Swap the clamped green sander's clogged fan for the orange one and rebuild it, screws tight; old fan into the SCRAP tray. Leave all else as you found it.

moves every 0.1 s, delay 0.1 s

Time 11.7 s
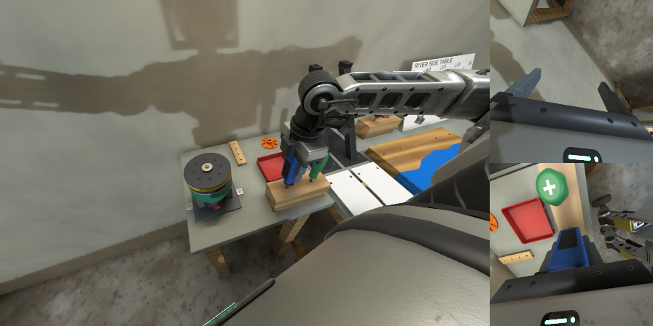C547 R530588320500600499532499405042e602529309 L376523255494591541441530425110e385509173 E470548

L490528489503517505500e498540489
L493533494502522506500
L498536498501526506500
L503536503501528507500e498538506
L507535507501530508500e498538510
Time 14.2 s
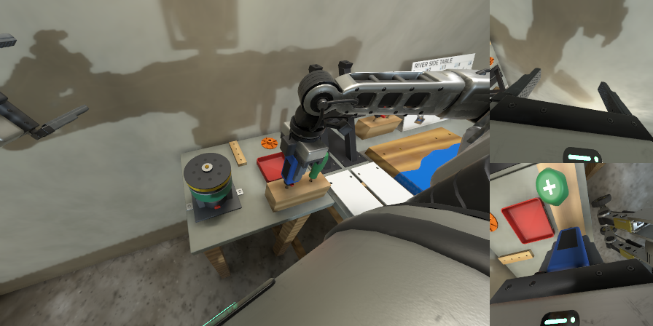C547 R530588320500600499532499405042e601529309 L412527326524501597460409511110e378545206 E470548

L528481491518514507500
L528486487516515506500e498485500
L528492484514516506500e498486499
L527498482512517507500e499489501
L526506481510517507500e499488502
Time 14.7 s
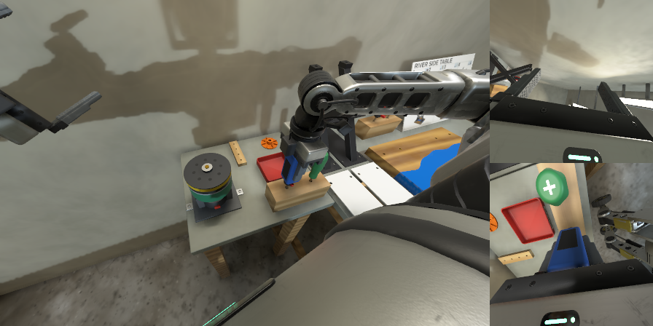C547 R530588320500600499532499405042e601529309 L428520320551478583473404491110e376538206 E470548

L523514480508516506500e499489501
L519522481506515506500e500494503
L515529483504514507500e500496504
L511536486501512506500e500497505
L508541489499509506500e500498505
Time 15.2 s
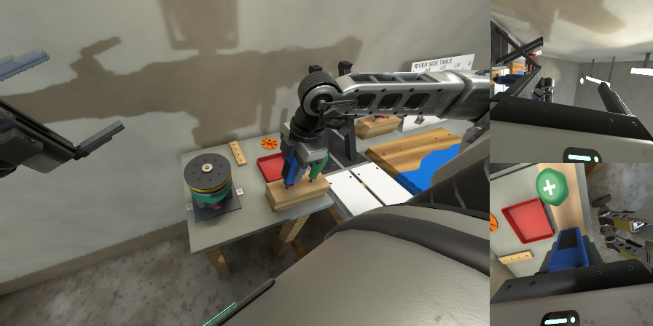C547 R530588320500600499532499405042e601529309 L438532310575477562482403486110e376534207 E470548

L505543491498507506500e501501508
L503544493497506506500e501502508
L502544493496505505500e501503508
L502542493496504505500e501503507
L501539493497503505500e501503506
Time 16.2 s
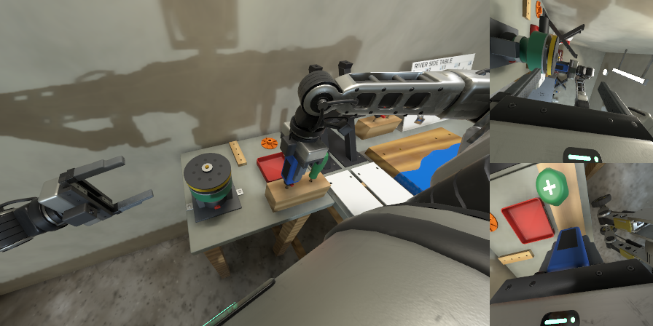C547 R530588320500600499532499405042e601529309 L441573301587497550498400499110e377536214 E470548

L500511497499501502500
L500505498
L500502499
hold
hold
R500499501 L500500501499500500460
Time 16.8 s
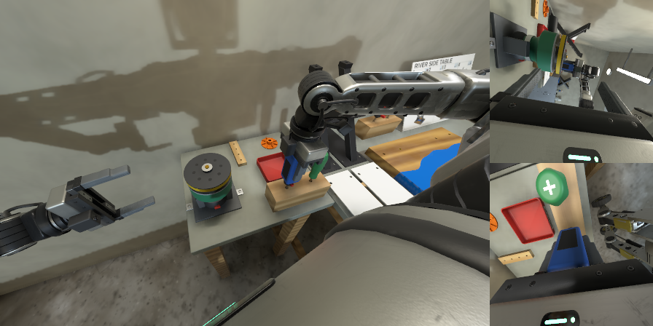C547 R530588320500600499532499405042e601529309 L441577300588500548500400500110e377538215 E470548

R500493501 L504502502499500500460
R500484500 L508506504500500500460
R499474500 L515511508500500500460
R499466500 L521515512500500500460
R500462500 L525514514500500500488
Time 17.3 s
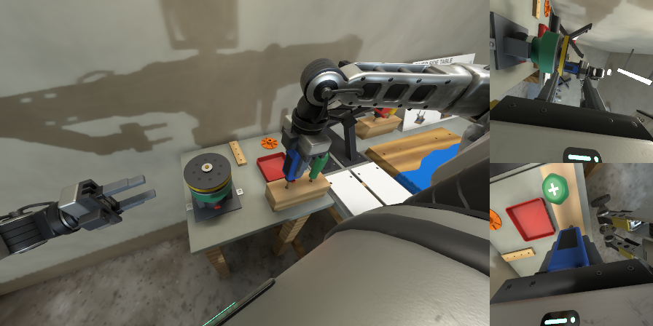C547 R530582320500600499531499405042e601528309 L445580302588500548500400500032e378540218 E470548

R499463500500499500500 L525511513e508511520
R495468500500495500500e492488507 L519506510e506506514
R488472500500489500500 L512503506e504503509
R474474500500479500500
R462477499500469500500 L501500501
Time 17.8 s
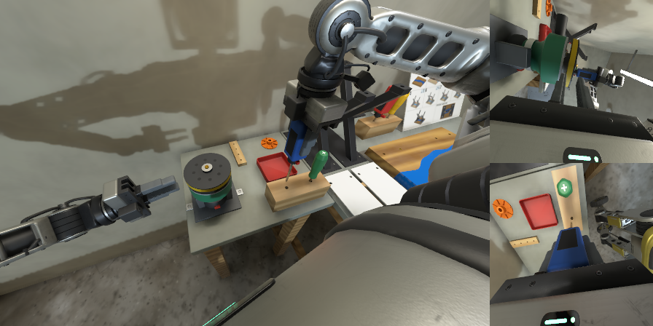C547 R528563320500600500540500408042e598523312 L456585308588500548500400500020e382545227 E470548

R456478499500464500500
R455478499500462500500
R455478499500462501500e452482520 L500500499
R454478499500462501500e453481515
R454478499500461501500
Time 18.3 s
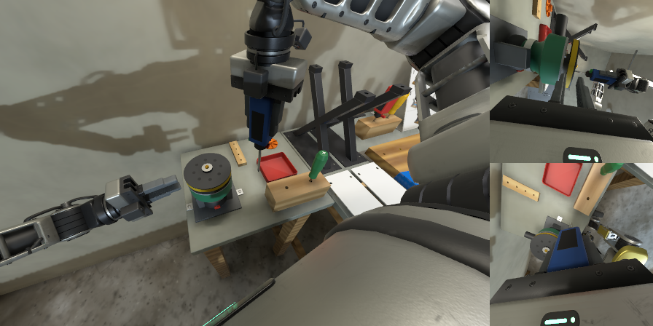C547 R504551319500600499588499453042e574513326 L456585308588500548500400500020e382545227 E470548

R455478499501461501500e454482506
R456478499501463500500e456479501
R458480499500465500500e459480498
R468491499500472501500e471485496
R479504500500482501500e483495498
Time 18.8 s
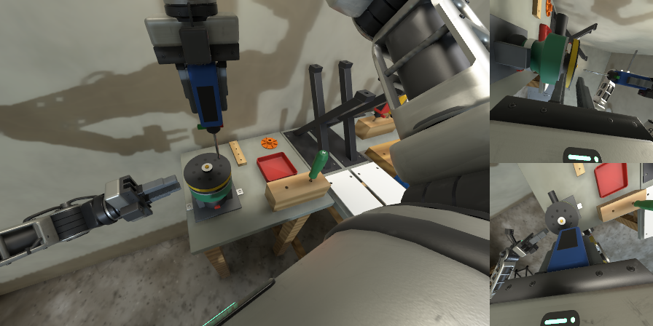C547 R480539318501600500597500523042e548503329 L456585308588500548500400500020e382545227 E470548

R490510501500491500500e492503501
R497512501500496500500e498505502
R500508500
R501502499
hold
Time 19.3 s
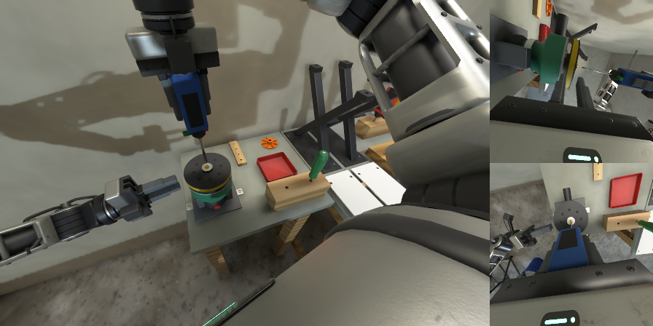C547 R474543318500600500591500541042e544503329 L456585308588500548500400500020e382545227 E470548

hold
R499503500
R499506500
R499507500
R500507500
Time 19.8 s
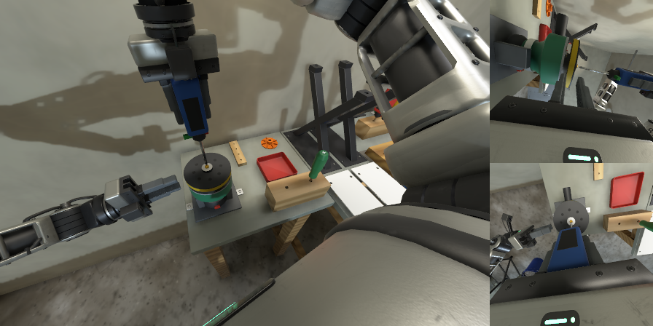C547 R473545318500600500592500540042e543503329 L456585308588500548500400500020e382545227 E470548

R500507500
R500506500
R500506500500500500500
hold
hold
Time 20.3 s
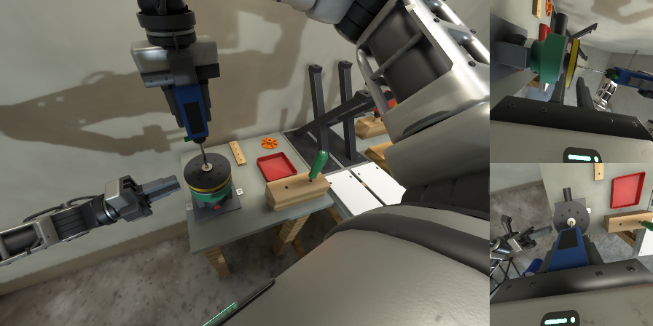C547 R473547318500600500592500540042e543504330 L456585308588500548500400500020e382545227 E470548

hold
hold
hold
L503500502
L506501504
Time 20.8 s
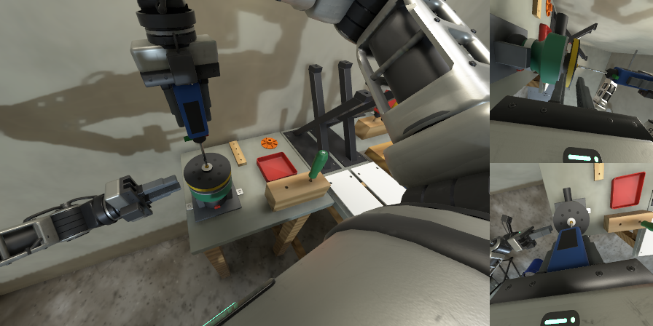C547 R473546318500600500592500540042e543504330 L456585308588500548500400500020e382545227 E470548

L508501505
L509500506
L509500506
L509500506
L508501506
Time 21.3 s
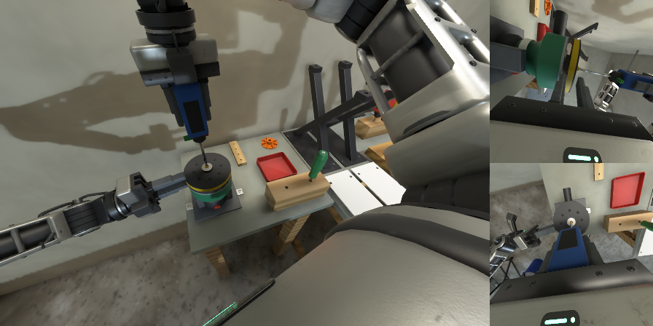C547 R473546318500600500592500540042e543504330 L461585311588500548500400500020e383547230 E470548

L506501505
R500508500 L503500503
L501500501500500500480
L500501501
L500502501
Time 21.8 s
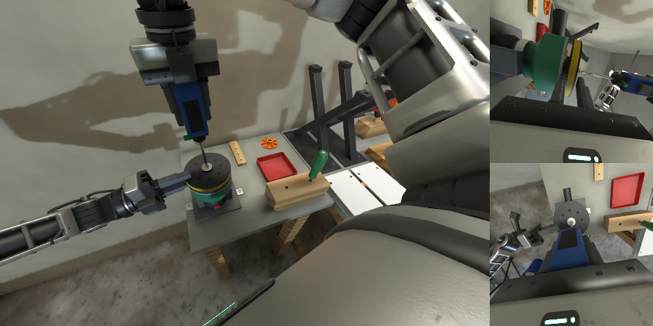C547 R473546318500600501592500540042e543504330 L464585312588500548500400500020e384548232 E470548

hold
hold
R500509501
L499501501
hold
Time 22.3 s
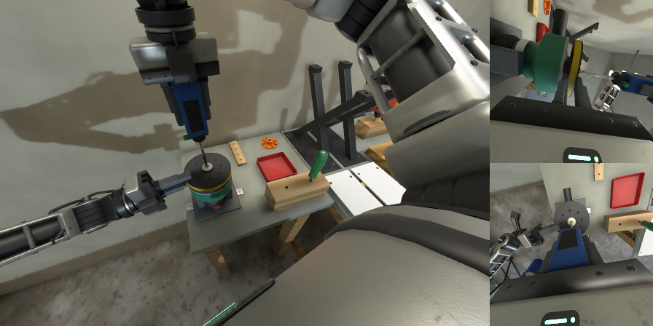C547 R473546318499600500592500540042e543504330 L464585312588500548500400500014e384548232 E470548

hold
hold
hold
hold
hold
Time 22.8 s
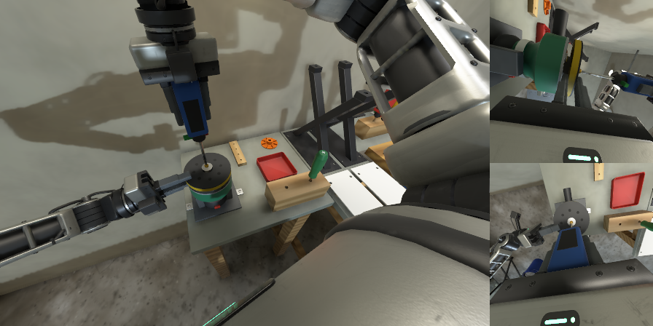C547 R473546318499600500592500540042e543504330 L464585312588500548500400500014e384548232 E470548

hold
L499502501
hold
hold
hold
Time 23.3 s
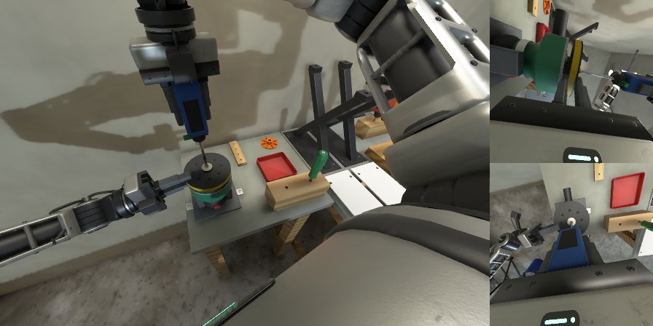C547 R473546318499600500592500540042e543504330 L463585312588499548499400500014e385548232 E470548

hold
hold
hold
hold
hold
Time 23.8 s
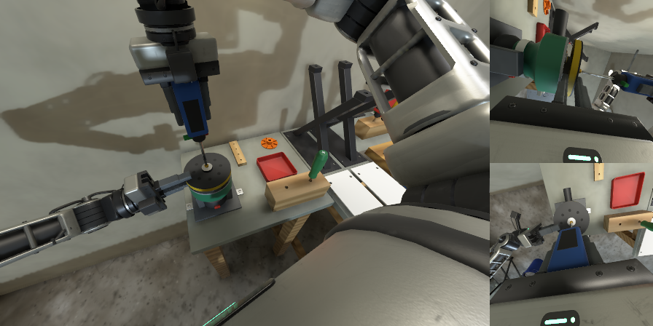C547 R473546318499600500592500540042e543504330 L463585312588499548499400500014e385548232 E470548

R500508500
R500501500
R500493501
R501479502
R504470504 L499500501
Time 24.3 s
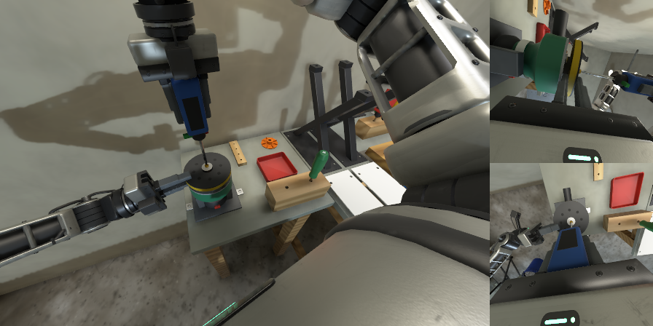C547 R473544318500600500592500540042e543504329 L464585312588499548499400500014e385548232 E470548

R511479512 L500495501
R518491521500499500500e519495498 L500490500
R518497521e521493497 L499485500
R514499515500499500500e515497498 L496486498
R506500507e507499499 L486491493
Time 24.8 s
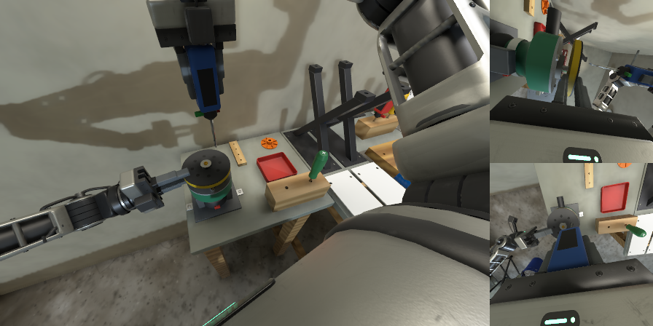C547 R480536326500600500591501541042e549500327 L463581312588501548501400501014e383546231 E470548

R501501502 L477496488
R500505499 L473498486
R500513499501499500500 L473497486
R500525500 L474493489e493487484
R500533500500499500500 L475490492
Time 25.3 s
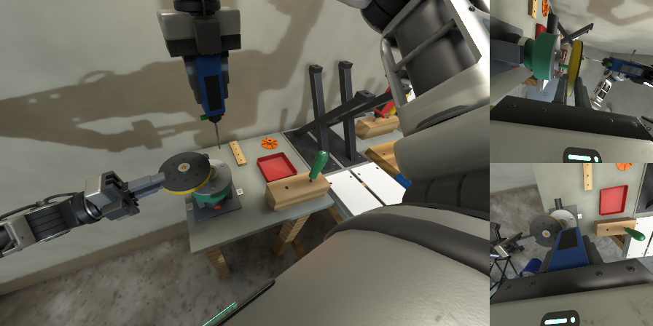C547 R481541327500600501591500542042e552501328 L450578306588501548500400500014e380541223 E470548

R500528500 L475486495500501500500
R500518500 L476482497500502500500
R500508500500499500500 L477479499
L477478500500502499500
L477477500
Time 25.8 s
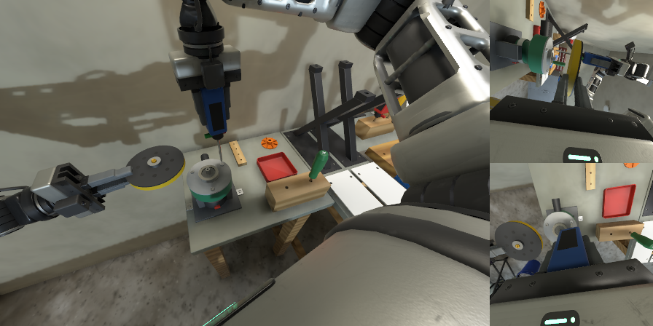C547 R481552327500600500590500544042e553507330 L437569303589501546501400501014e377533216 E470548

L478478500501502500500
R500499499 L482481500
L487486501
L493493501500500499500
L498498500
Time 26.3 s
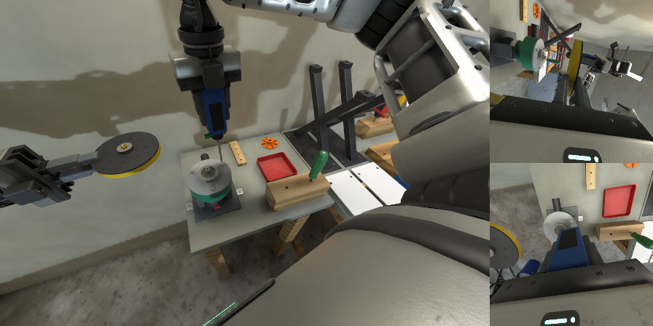C547 R481552327500600500590500544042e553507330 L427559303590501544501400500014e377528214 E470548

hold
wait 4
L501499499
Le500497501
hold
hold
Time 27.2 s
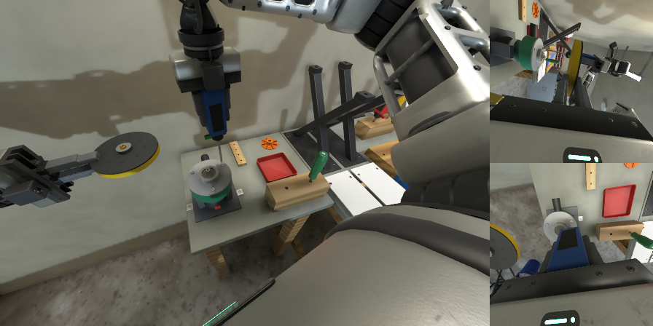C547 R481553327500600500590500544042e553507330 L427560303590500544500400500014e377529214 E470548

hold
R500502501
R501506501
R501508500
R500507500
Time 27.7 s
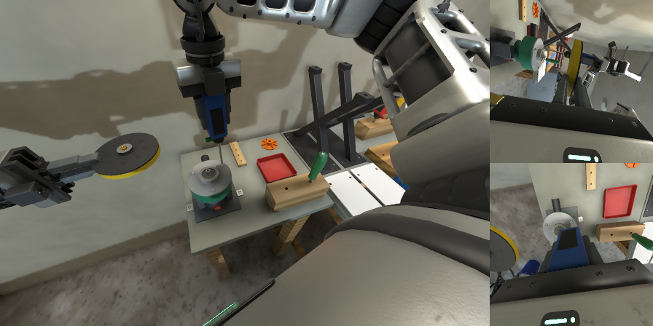C547 R482556328500600500590500544042e553508330 L427560303590500544500400500014e377529214 E470548

R500506500
R500507500500500500500
R500508501
hold
hold
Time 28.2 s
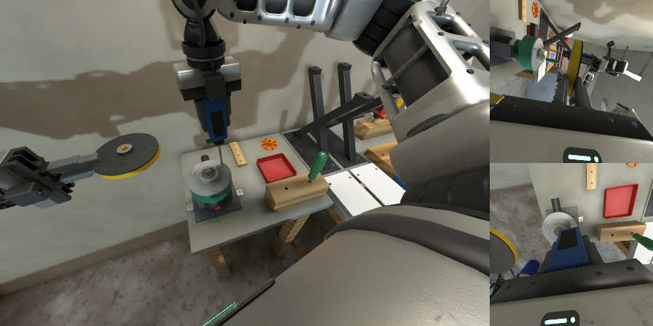C547 R481557328500600500590500544042e553509331 L427560303590500544500400500014e377529214 E470548

hold
hold
hold
hold
hold
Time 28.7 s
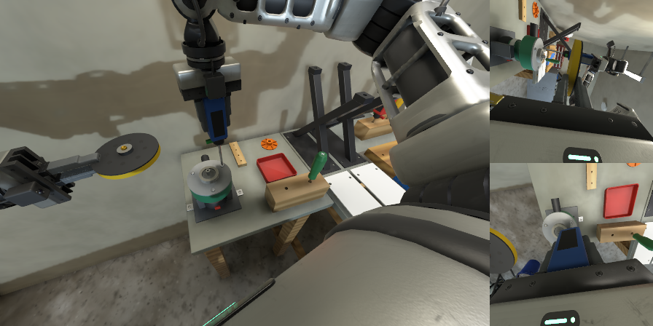C547 R481557328500600500590500544042e553509331 L427560303590500544500400500014e377529214 E470548

hold
hold
R500507501
hold
hold
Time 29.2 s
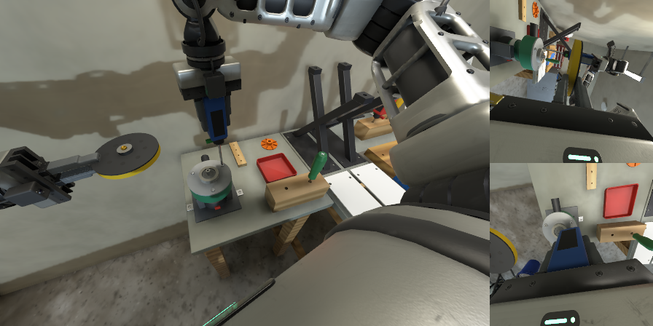C547 R481556328500600500590500544042e553509331 L427560303590500544500400500014e377529214 E470548

hold
hold
hold
R500508501
hold
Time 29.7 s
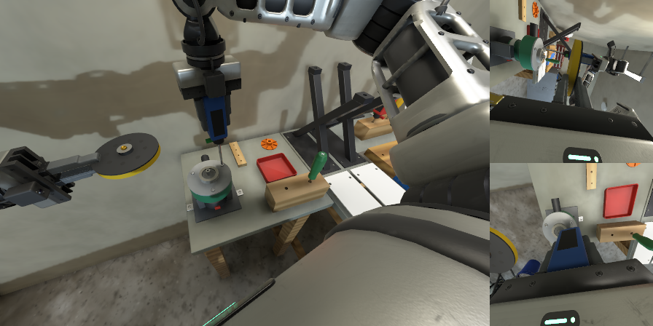C547 R481556328500600500590500544042e553509331 L427560303590500544500400500014e377529214 E470548

hold
hold
hold
hold
R500509501
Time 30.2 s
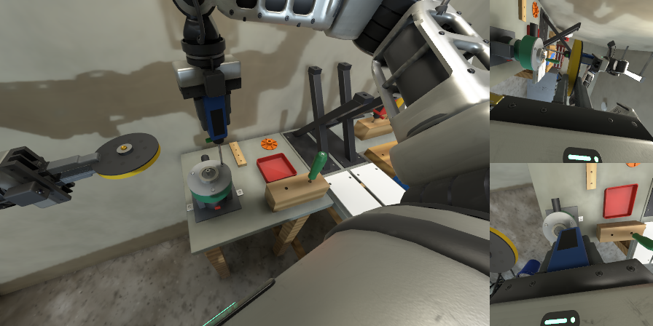C547 R481556328500600500590500544042e553509331 L427560303590500544500400500014e377529214 E470548

hold
hold
hold
hold
hold
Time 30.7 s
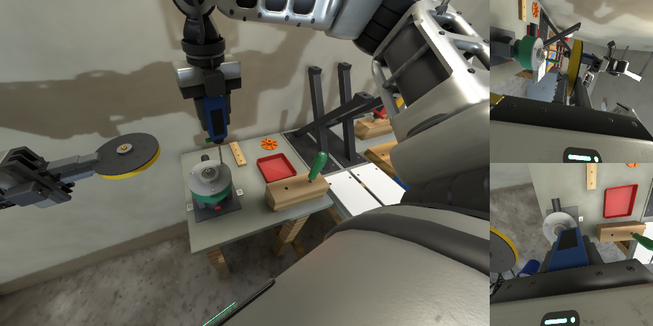C547 R481556328500600500590500544042e553509331 L427560303590500544500400500014e377529214 E470548

hold
hold
hold
hold
R500503501
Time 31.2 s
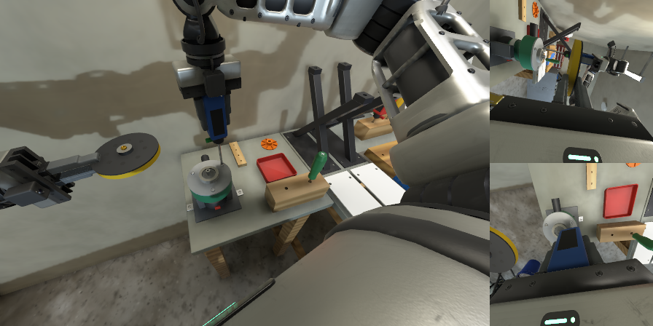C547 R481556328500600500590500544042e553509331 L427560303590500544500400500014e377529214 E470548

R500497500
R500490497
R499484491
R495488477
R492495464
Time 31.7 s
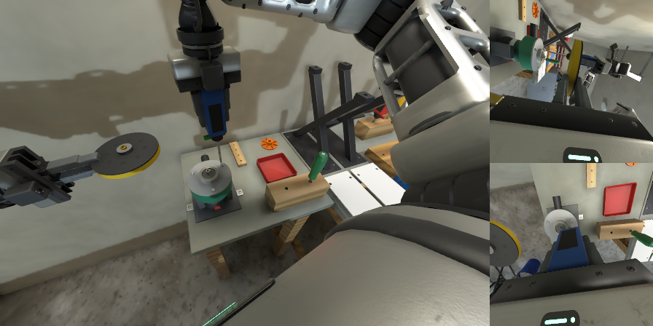C547 R481551325499600500590500544042e553507330 L427560303590500544500400500014e377529214 E470548

R492499459
R493500462e487490497
R496503474
R498506488
R499504497
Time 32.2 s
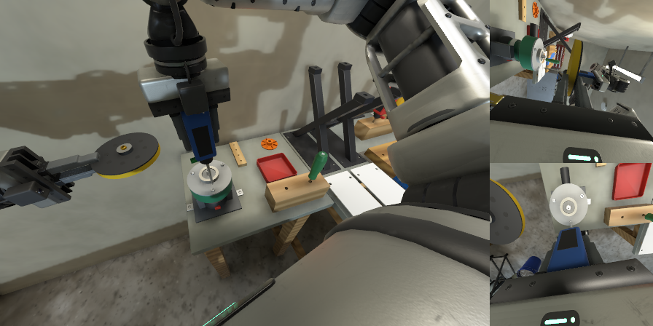C547 R478552307500600500590500544042e547503329 L427560303590500544500400500014e377529214 E470548

R500501499
hold
hold
hold
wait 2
R499503499
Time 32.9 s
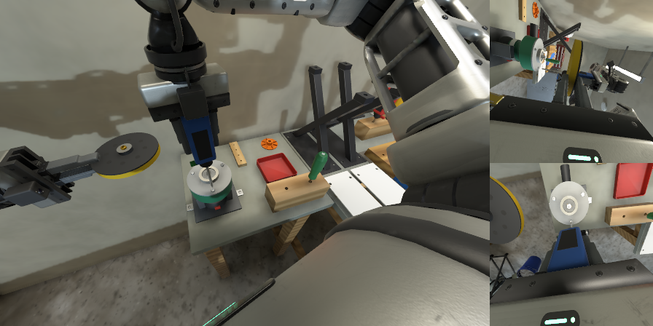C547 R478553306500600500590500544042e546503329 L427560303590500544500400500014e377529214 E470548

R499507499
R499508499
R500507500
R500507500
R500507499
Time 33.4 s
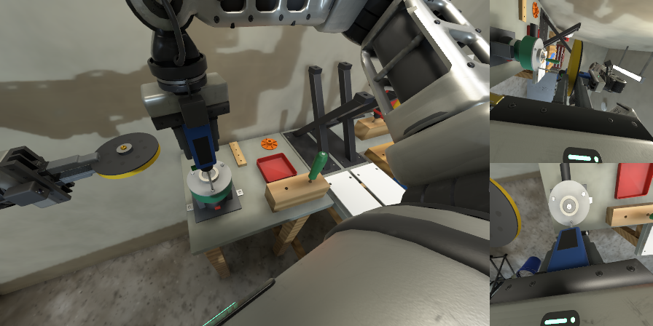C547 R477556306500600500590500544042e545505330 L427560303590500544500400500014e377529214 E470548

R500508500
hold
hold
hold
hold
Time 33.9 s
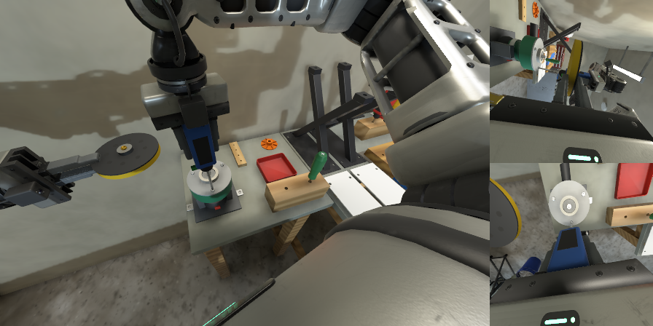C547 R477556306500600501590500544042e545505330 L427560303590500544500400500014e377529214 E470548

hold
hold
hold
hold
R499509500
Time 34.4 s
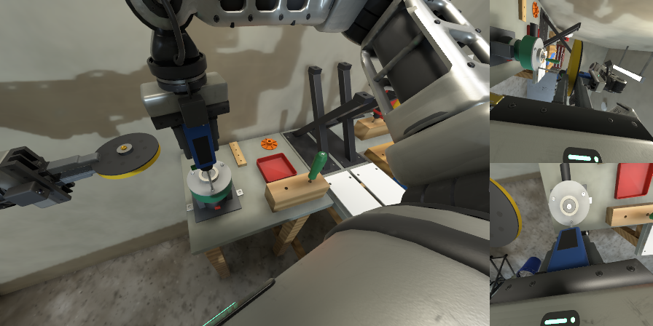C547 R477556306500600501590500544042e545505330 L427560303590500544500400500014e377529214 E470548

hold
hold
R500509500
hold
hold
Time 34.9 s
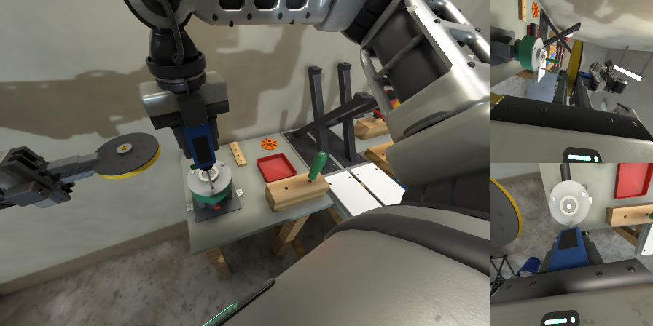C547 R477556306500600501590500544042e545504330 L427560303590500544500400500014e377529214 E470548

hold
hold
hold
hold
hold
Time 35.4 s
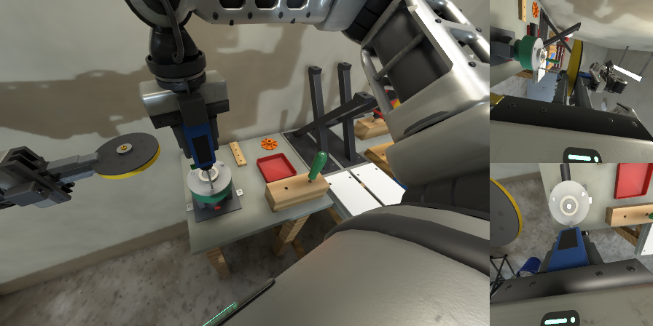C547 R477555306500600501590500544042e545504330 L427560303590500544500400500014e377529214 E470548

hold
hold
hold
R500509501
hold
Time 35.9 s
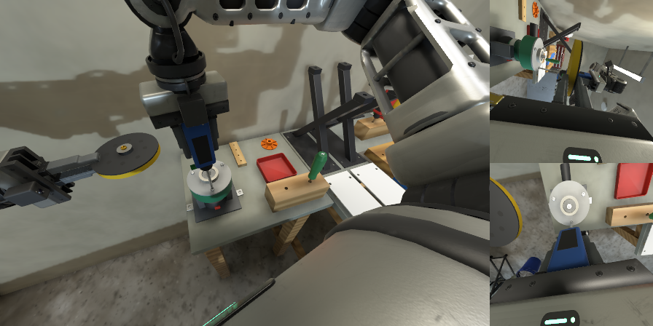C547 R477556306500600501590500544042e545504330 L427560303590500544500400500014e377529214 E470548

hold
hold
hold
hold
R500504500
